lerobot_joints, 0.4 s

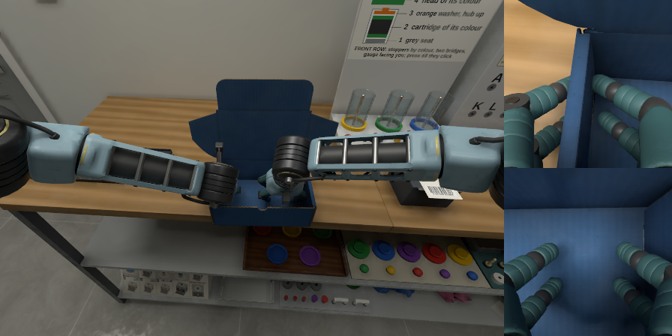R joints 100 20 -113 95 -109 63 -10, 544 -42 866, 42 1 -91, 4 -100 0, 50, tips 18 -33 131, 19 32 131, -19 32 131, -19 -33 131. L joints 102 27 -122 107 -134 70 12, 564 123 869, 66 17 -73, 14 -99 -9, 5, tips 19 9 130, 19 -12 129, -19 -12 128, -19 17 128. Torso joints 646. Base. Camera 133 4 1350, 72 5 -70, 7 -100 0
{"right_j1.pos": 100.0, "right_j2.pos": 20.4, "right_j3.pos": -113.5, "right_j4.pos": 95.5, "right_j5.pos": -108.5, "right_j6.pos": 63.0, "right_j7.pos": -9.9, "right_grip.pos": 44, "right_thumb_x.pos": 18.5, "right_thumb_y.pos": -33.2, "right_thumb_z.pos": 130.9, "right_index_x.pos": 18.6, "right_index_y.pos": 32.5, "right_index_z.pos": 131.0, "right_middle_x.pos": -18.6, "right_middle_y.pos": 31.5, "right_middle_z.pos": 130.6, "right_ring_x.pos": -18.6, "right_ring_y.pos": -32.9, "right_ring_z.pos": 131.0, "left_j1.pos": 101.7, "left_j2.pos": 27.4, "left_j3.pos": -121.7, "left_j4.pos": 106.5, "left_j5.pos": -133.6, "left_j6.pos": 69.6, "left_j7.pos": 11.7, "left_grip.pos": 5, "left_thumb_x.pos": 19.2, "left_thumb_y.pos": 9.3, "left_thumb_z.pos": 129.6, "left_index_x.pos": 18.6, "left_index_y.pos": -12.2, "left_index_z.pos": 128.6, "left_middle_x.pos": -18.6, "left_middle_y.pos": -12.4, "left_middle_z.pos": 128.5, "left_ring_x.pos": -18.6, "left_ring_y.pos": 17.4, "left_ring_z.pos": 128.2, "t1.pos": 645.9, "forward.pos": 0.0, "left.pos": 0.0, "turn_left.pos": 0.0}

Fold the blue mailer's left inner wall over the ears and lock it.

{"right_j1.pos": 104.1, "right_j2.pos": 21.0, "right_j3.pos": -110.5, "right_j4.pos": 97.1, "right_j5.pos": -105.5, "right_j6.pos": 66.2, "right_j7.pos": -11.4, "right_grip.pos": 34, "right_thumb_x.pos": 18.5, "right_thumb_y.pos": -27.6, "right_thumb_z.pos": 130.9, "right_index_x.pos": 18.6, "right_index_y.pos": 27.5, "right_index_z.pos": 131.0, "right_middle_x.pos": -18.6, "right_middle_y.pos": 27.5, "right_middle_z.pos": 130.6, "right_ring_x.pos": -18.6, "right_ring_y.pos": -27.9, "right_ring_z.pos": 131.0, "left_j1.pos": 103.2, "left_j2.pos": 31.2, "left_j3.pos": -120.8, "left_j4.pos": 108.0, "left_j5.pos": -129.9, "left_j6.pos": 65.1, "left_j7.pos": 6.9, "left_grip.pos": 5, "left_thumb_x.pos": 19.1, "left_thumb_y.pos": 10.3, "left_thumb_z.pos": 129.6, "left_index_x.pos": 18.6, "left_index_y.pos": -13.2, "left_index_z.pos": 128.6, "left_middle_x.pos": -18.6, "left_middle_y.pos": -13.5, "left_middle_z.pos": 128.6, "left_ring_x.pos": -18.6, "left_ring_y.pos": 18.3, "left_ring_z.pos": 128.2, "t1.pos": 645.2, "forward.pos": -0.1, "left.pos": 0.1, "turn_left.pos": 0.0}
